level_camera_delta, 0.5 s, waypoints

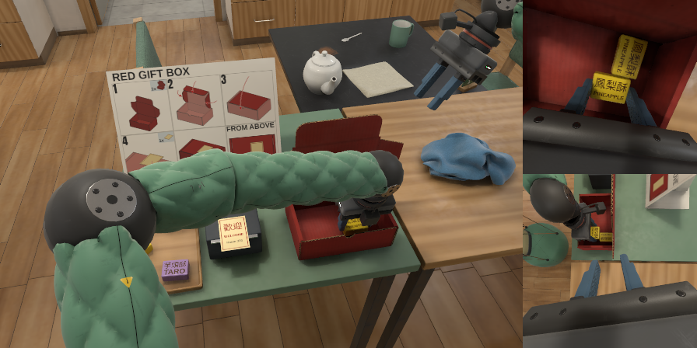R 329 465 681, -50 86 -14, -37 -6 93, 34. L 202 732 570, -4 98 20, 99 0 16, 55. Base. Camera 1566, -1 71 71, 100 2 0

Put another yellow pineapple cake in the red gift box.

R500500500500500500500 L500504499500500500515 B500500500
